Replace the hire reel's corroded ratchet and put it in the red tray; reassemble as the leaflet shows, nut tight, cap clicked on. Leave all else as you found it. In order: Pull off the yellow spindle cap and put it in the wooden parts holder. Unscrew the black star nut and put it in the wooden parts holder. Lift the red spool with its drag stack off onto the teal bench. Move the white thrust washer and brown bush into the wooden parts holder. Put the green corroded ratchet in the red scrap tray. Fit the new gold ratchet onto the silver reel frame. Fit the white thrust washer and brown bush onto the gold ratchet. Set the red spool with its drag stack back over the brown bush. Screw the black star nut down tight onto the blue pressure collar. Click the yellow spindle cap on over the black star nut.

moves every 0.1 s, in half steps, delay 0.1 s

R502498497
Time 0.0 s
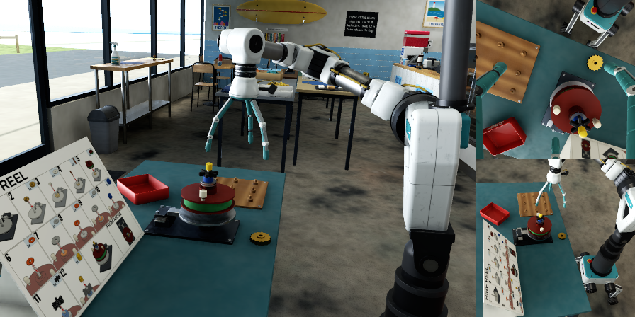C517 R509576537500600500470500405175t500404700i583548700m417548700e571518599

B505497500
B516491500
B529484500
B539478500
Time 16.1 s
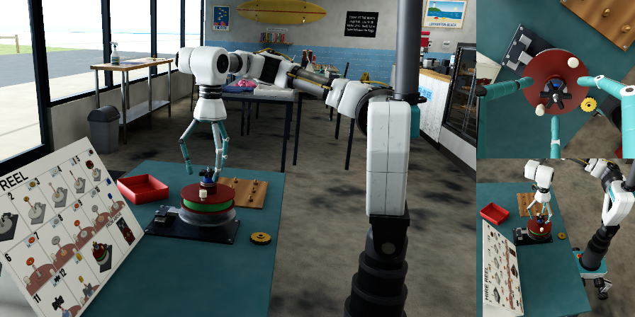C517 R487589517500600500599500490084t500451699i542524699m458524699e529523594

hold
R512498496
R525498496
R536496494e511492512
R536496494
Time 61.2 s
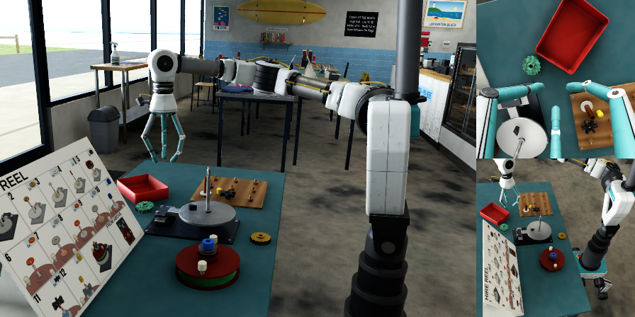C517 R449594560501600499577500563043t500472699i524514699m476514700e530531597

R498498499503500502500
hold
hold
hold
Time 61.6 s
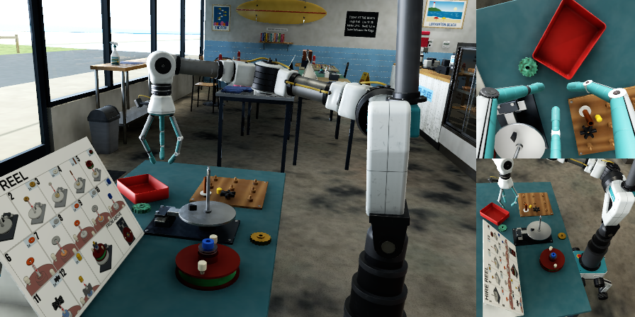C517 R448595562500600500577500563044t500472699i525514700m476514700e529531597

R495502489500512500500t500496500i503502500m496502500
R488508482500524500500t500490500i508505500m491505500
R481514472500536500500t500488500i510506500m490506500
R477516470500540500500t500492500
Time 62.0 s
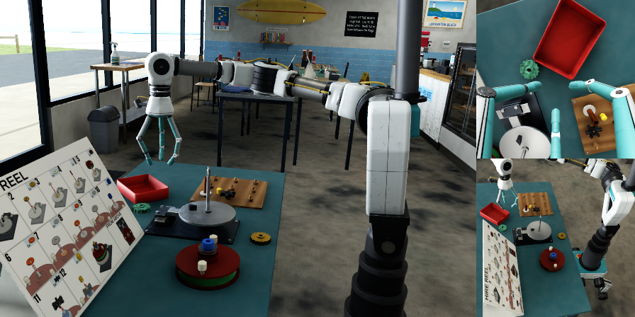C517 R446597559500600500584500554061t500462699i532518700m468519700e528532594

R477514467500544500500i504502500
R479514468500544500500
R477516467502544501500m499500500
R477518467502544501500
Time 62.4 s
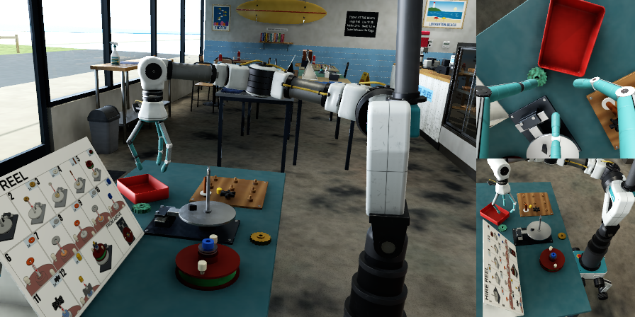C517 R442599555501600500594499533068t500459699i535520700m465520700e525533589

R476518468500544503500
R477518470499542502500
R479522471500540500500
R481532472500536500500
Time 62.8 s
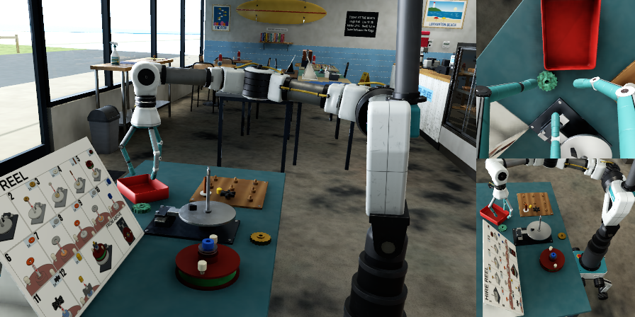C517 R438603550500600500600500508069t500459699i535520700m465520700e521535583

R484550474502532501500
R488564482502526501500
R494562488500520500500
R497550493500516500500
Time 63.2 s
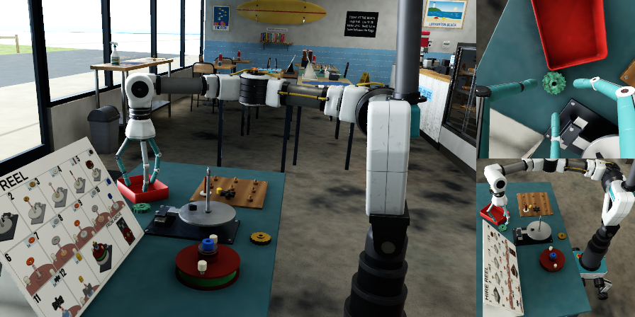C517 R435612546500600500599500489069t500459699i535520700m465520700e519539578

R502530497
hold
hold
hold
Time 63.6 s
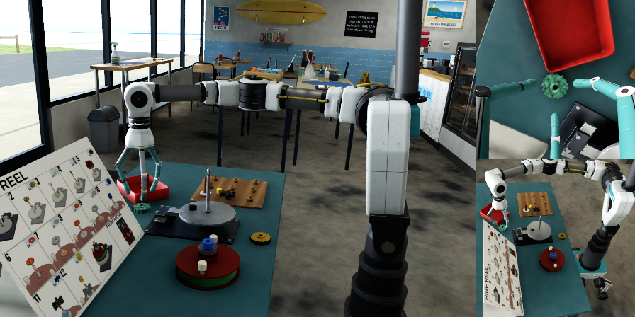C517 R434617545500600500599500483069t500459699i535520700m465520700e518542577

R501510498
R502522497499502502500
R502540497
R501550498
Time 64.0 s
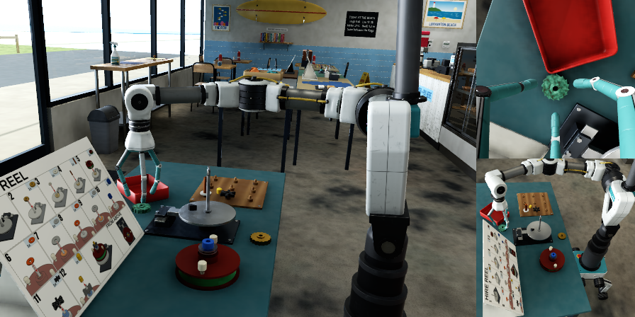C517 R434620545500600500599500483069t500459699i535520700m465520700e518543577

R501548498
R501540496
R502522497
hold
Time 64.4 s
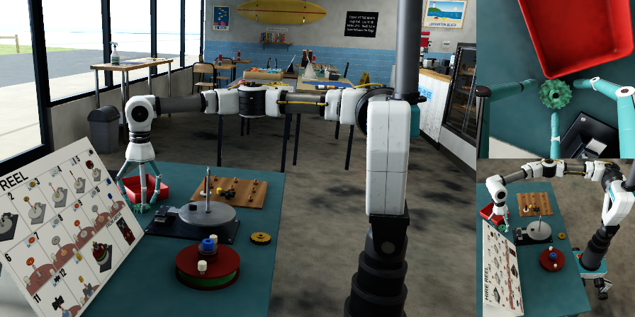C517 R434628545500600499598500482069t500459699i535520700m465520700e518548577

hold
hold
Rt500505500i495497500m505497500
Rt500511500i490494500m510494500
Rt500502500i499499500m501499500
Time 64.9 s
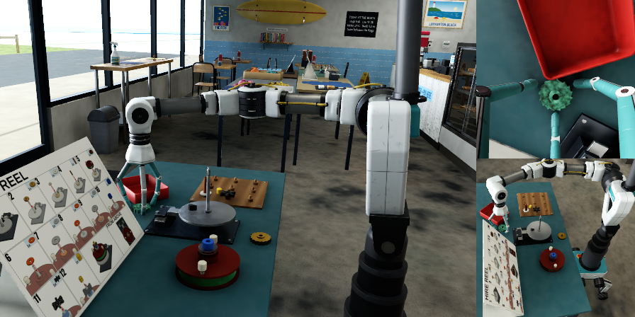C517 R434629545500600499598500483067t500460699i534520700m466520700e518549577

Rt500506499i492495498m508495498
Rt500513496i483490495m517490495
Rt500523495i473484492m527485492
Rt500521495i474485492m526485492
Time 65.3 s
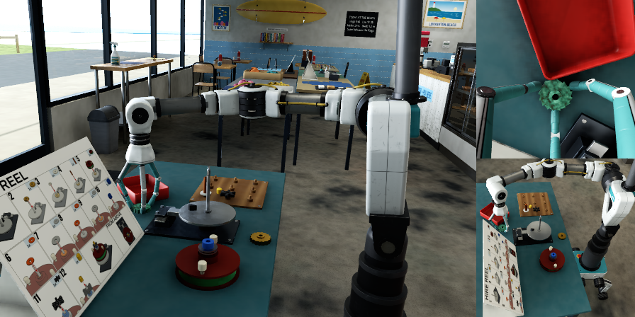C517 R434629545500600499598500483050t500468698i528516699m473515699e518549577

Ri474485492
Rm526485492
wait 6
R502478497
R502458497
R501426498
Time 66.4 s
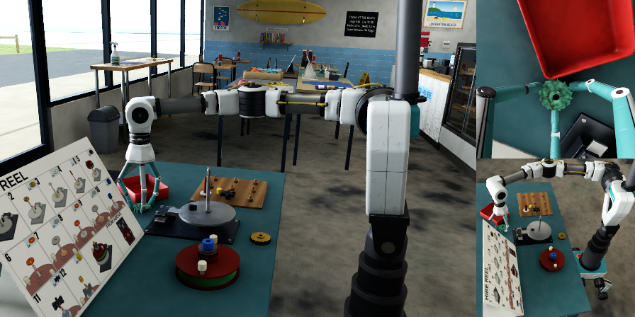C517 R434628545500600499598500483049t500469698i527516699m473516699e518548577

R501400498502498501500
R502378501502486501500
R503368507501472498500
R501366520501460498500
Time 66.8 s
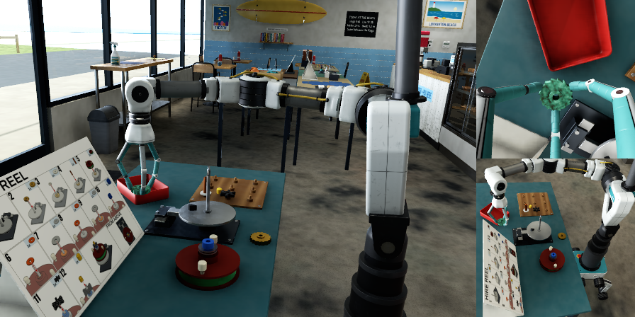C517 R434611546499600500599501487049t500469698i527516699m473516699e519541578

R498372538501456498500
R496394561500456500500
R495422584500458500500
R494462603500458500500
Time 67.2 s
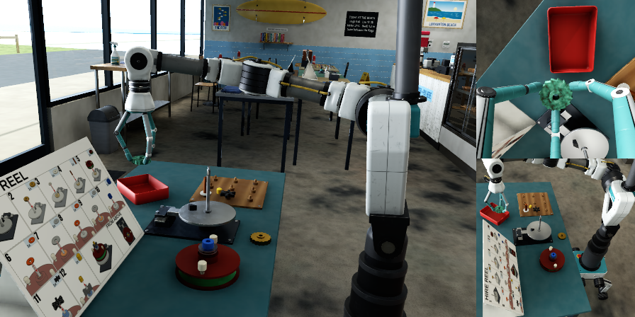C517 R433590553500600500599500513049t500469698i527516699m473516699e519530577

R492496612500458500500
R494538603502458501500
R495570584502458501500
R498594559502458501500
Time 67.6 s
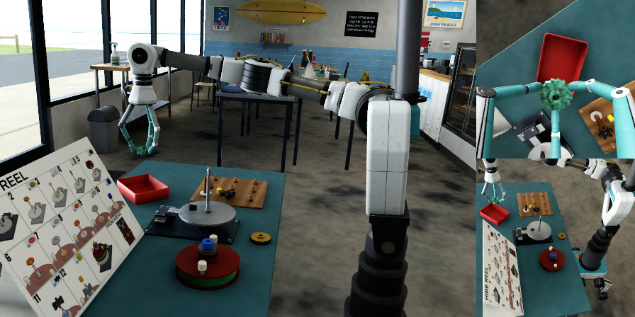C517 R432591572500600499593500537049t500469698i527516699m473516699e521529580

R499602536502460501500
R501588516502468501500
R502564504502478501500
R503534500500488500500
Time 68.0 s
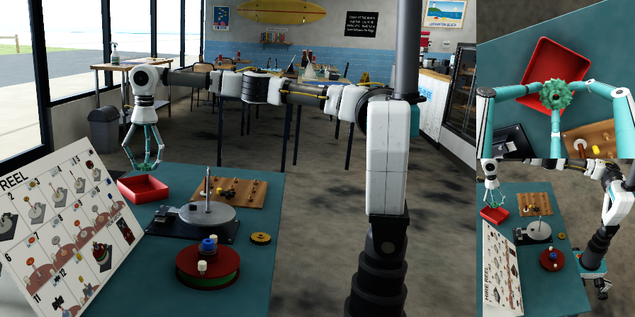C517 R431608579500600500582500557049t500469698i527516699m473516699e521538583

R504512498500494500500
hold
hold
hold
R502506497
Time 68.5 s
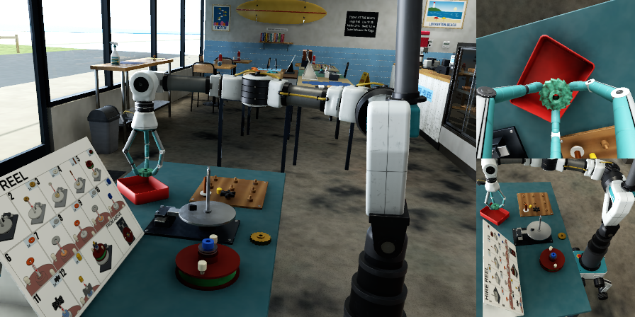C517 R431611579500600500580500560049t500469698i527516699m473516699e521540583

R502518497t500519496i473485492
R502536497
R504548498
R504558498
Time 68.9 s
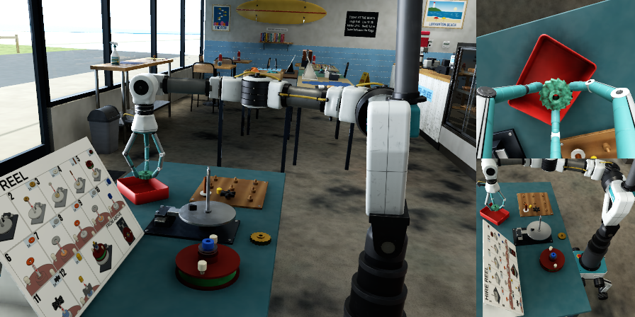C517 R431615579500600500580500560049t500469699i527516699m473515699e521542583

R504558498
R502548497i474485491m527486491
R503536495
hold
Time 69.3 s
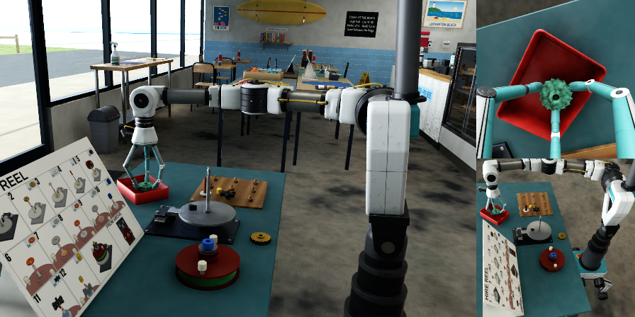C517 R431625579500600500580500560049t500469699i527516699m473515699e521547583

R504506498
hold
hold
hold
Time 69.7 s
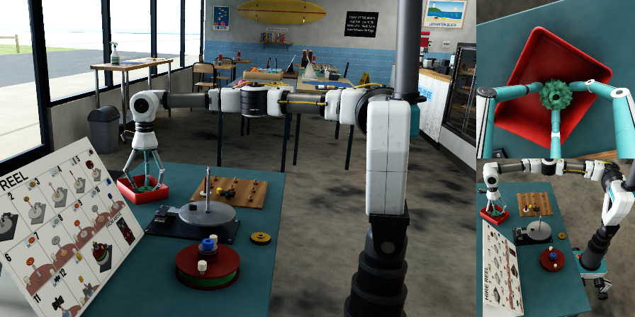C517 R431628579500600500580500560049t500470699i527516699m473516699e521549583

Rt500514497i480488494m521489494
Rt500505499i493496498m507496498
Rt500499500i501500500m499500500
Rt500499500i501501500m499501500
Rt500498500i501501500m499501500
Rt500498500i501501500m498501500
Rt500498500i502501500m498501500
hold
R502496497t500498500
R502482497i501500500m499500500
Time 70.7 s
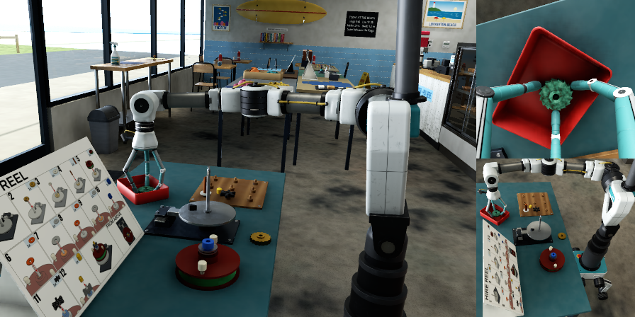C517 R431628579500600500580500560058t500465699i530518699m470518699e521549583

R503460495
R505428496t500499501
R505400496500498500500
R510378492
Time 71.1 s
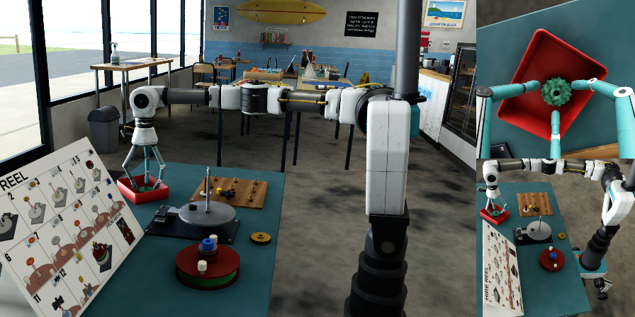C517 R431622579500600500580500560059t500464699i531518699m469518699e521546583

R518368485500496500500m499501501
R529366476
R539368469
R554378457501498498500
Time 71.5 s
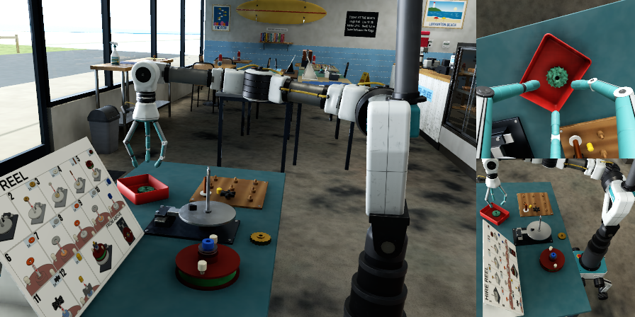C517 R433601577499600500579501562061t500463700i531518699m468519700e523535586

R565388445501496498500
R579404436
R587418429500496500500t500497500i503502501m498501500
R596434423t500496500i504502501m497502500
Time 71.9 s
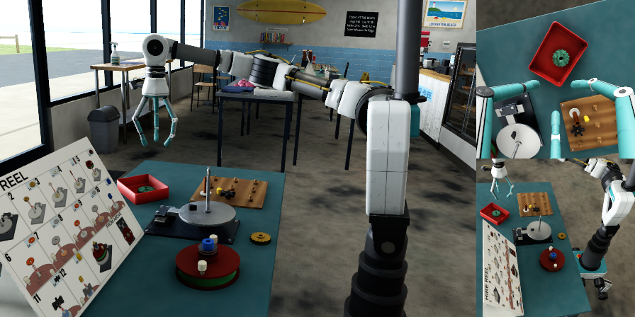C517 R443581569499600501578500563061t500463700i531518699m468519700e528525593

R602446417498496499500e535472537
R605460413i502501500e530480531
R606470411
R608482409498498496500
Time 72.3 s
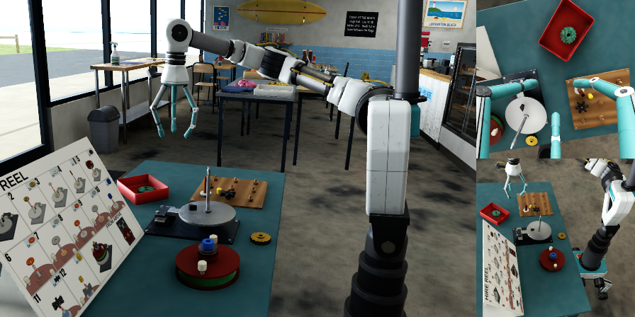C517 R460571556498600501576501565068t500459700i535520700m465520700e535519601

R608490409500496497500
R610496409
R610502409500496497500
R608512409
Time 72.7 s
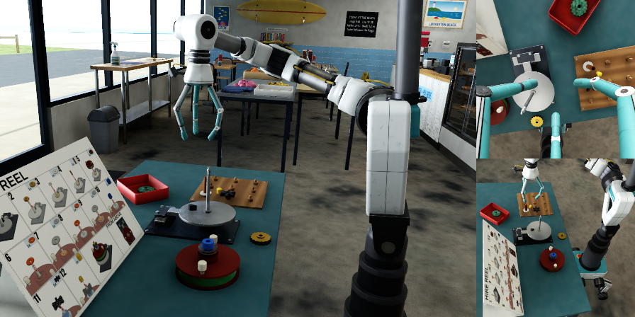C517 R479569541499600501575501566069t500459700i536521700m465520700e538518603

R606520411e495500494
R605530413498498499500e491504491
R604540414498496499500e486506485
R599556418e480518483
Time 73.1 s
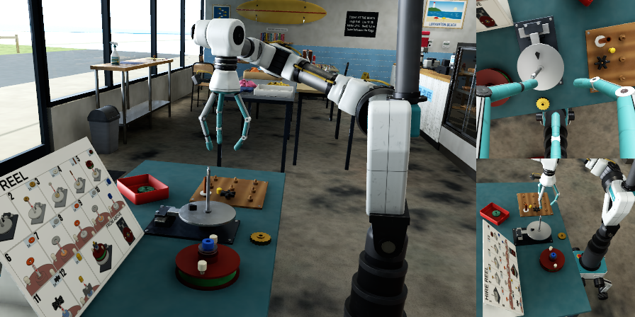C517 R497572525499600501574500567069t500459700i536521700m465521700e537517602

R590568424500496497500e475524480
R583584431e472532478
R574598440498496499500e472540478
R560612452
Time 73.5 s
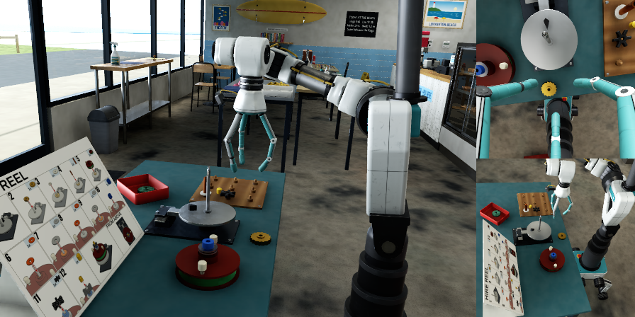C517 R516586511499600501573500569069t500459700i536521700m465521700e531521596

R546620462
R531620473498498499500
R523614482500496500500
R512594489
